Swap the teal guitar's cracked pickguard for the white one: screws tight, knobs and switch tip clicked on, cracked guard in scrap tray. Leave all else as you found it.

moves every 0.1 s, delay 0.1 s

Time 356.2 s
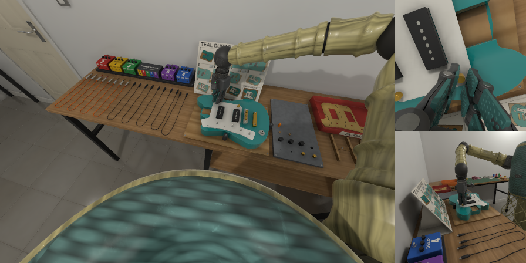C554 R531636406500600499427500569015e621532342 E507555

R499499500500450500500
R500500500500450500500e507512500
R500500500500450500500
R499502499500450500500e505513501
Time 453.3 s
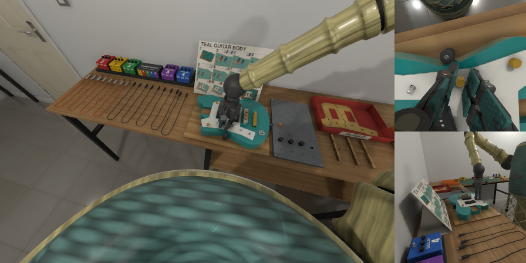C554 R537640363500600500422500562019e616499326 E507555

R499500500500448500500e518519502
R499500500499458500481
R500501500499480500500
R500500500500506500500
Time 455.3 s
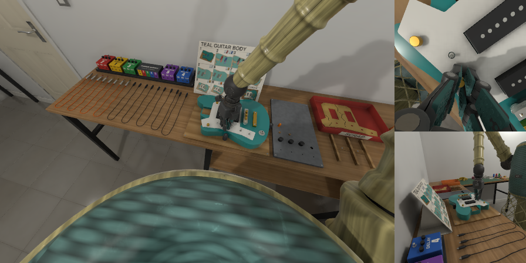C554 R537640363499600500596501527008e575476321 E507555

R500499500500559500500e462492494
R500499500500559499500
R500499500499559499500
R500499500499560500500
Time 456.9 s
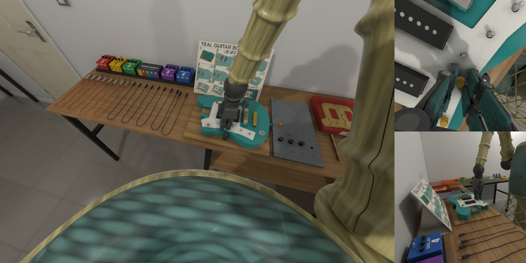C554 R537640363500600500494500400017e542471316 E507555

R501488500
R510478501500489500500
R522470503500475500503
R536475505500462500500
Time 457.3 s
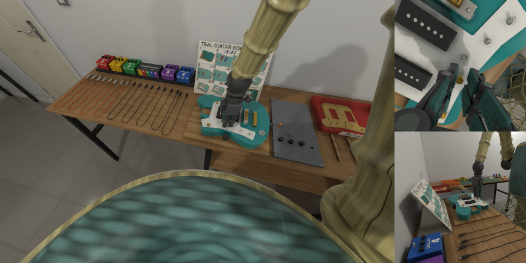C554 R540633364500600500506500400018e545468312 E507555

R546486506500452500500
R549495507500447500500e577503498
R549499507500446500503
R550501507500447500500
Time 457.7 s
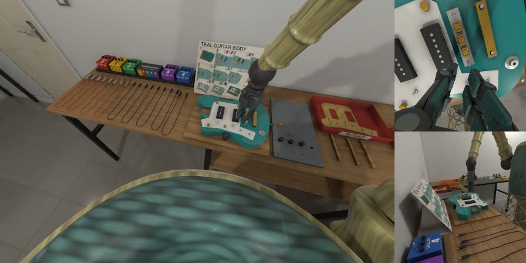C554 R560627366499600500572500430023e572465307 E507555

R550501507500447500500
R548500507500447499500
R547500507500448499504e574526482
R546500507500450500500e573531479
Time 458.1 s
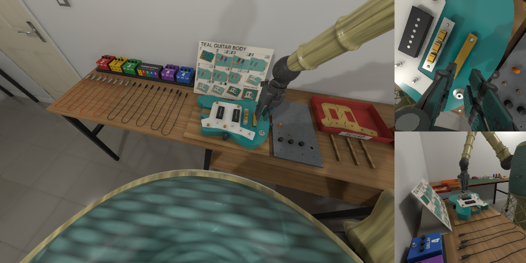C554 R581627369499600499600501504026e607473303 E507555

R545500506500451500500e566532477
R544502506501451499500e559534478
R543507507501452499500
R540513506500456500500
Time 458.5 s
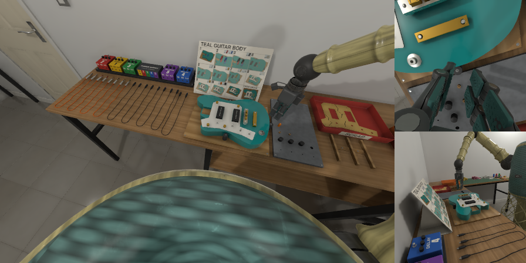C554 R601628372499600500570501572028e637487293 E507555

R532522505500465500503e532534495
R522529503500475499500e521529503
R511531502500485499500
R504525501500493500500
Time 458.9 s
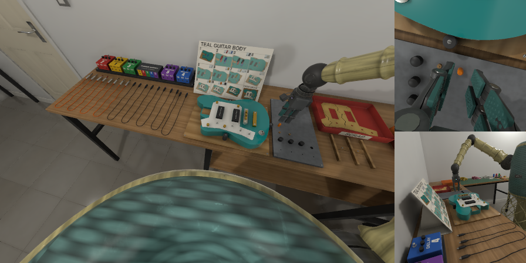C554 R614639374499600499529501596031e653503290 E507555

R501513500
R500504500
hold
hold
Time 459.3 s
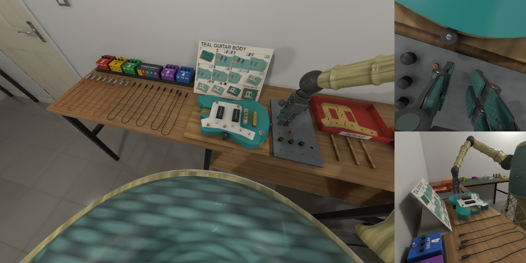C554 R615644374499600499525501597031e654506293 E507555

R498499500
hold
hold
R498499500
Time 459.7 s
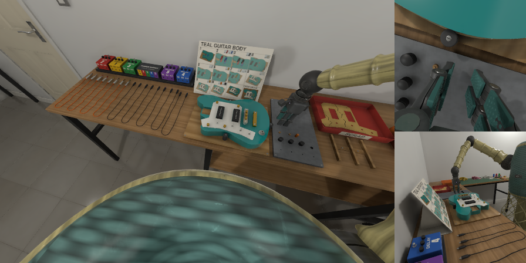C554 R615644374499600499525501597031e654506293 E507555

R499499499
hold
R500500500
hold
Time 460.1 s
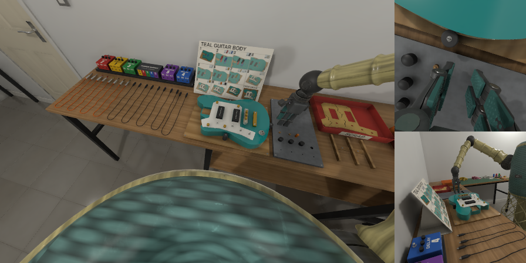C554 R615644374499600499525501597031e654506293 E507555

R504500496
R514499485
R523499475
R527500470e519503466
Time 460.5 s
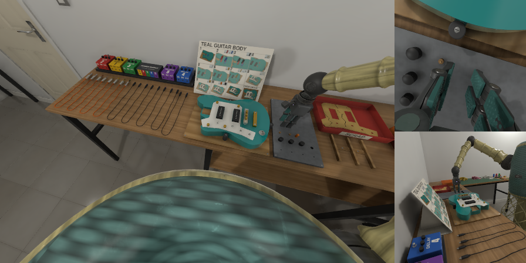C554 R620644370499600499525501597031e656506289 E507555

R526500472e518504466
R523499476500500499500e514503469
R517499482
R509500490
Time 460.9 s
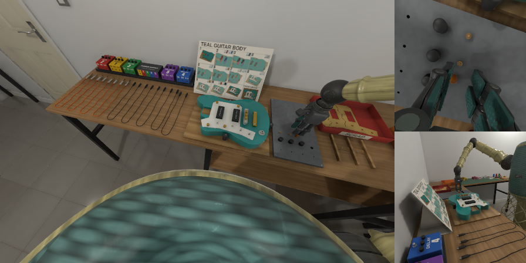C554 R630644359499600500525500597031e663507274 E507555

hold
hold
hold
hold
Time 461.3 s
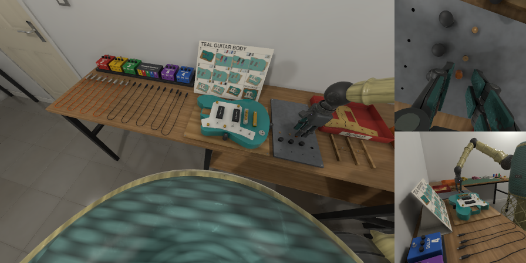C554 R632644357500600500525500597031e664507272 E507555

R499506499500500500496
R499514499500500500493
R499517499
R499514500
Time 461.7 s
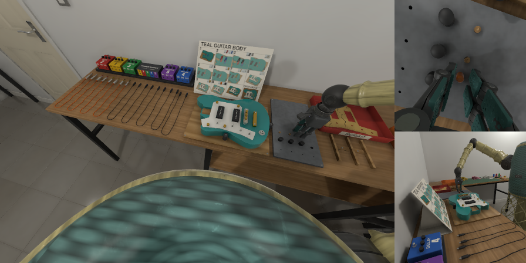C554 R632648357500600500525500597024e664508274 E507555

R499508499
R499503500500500500476
hold
hold
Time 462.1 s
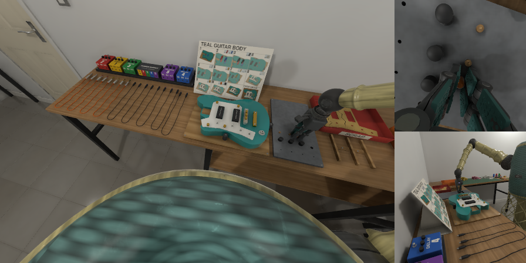C554 R632651357500600499525501597007e664510277 E507555

hold
R500499499
R500496499e503501495
R499491500
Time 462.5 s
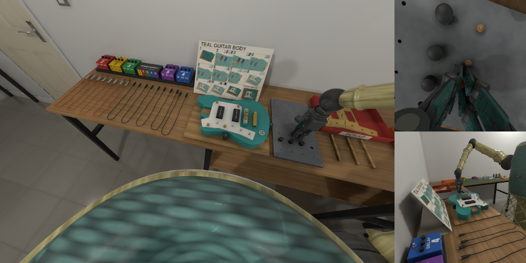C554 R632651356500600499525501597006e664510276 E507555

R498477500
R496462500e498485479
R487455501e495482481
R477457502e489479491
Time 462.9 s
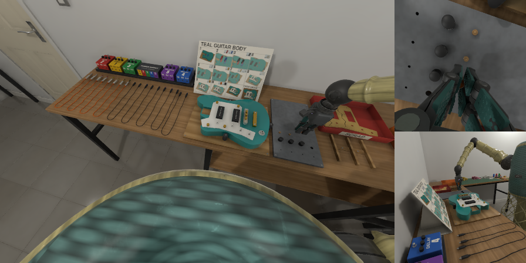C554 R630639357500600500525500597006e664506270 E507555

R462469505e483478507
R448482507e478480522
R441493508e474482532
R439498507e471484537
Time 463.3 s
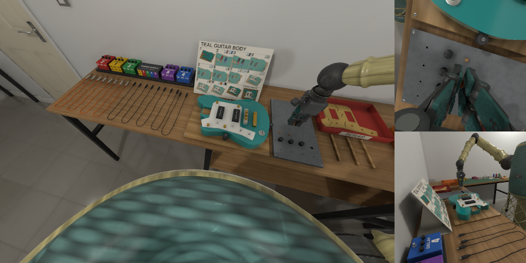C554 R612627359500600499525500597006e657497273 E507555

R439500507e468485538
R438501507e466486538
R438501508e464488538
R437500508e461489537
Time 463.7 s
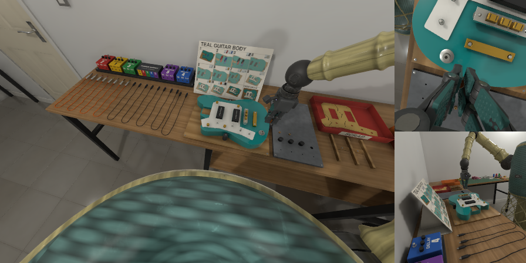C554 R585627362501600499525501597006e641489290 E507555

R436500508e459491536
R437500508e458493534
R438501507e457494533
R439501507e457496530
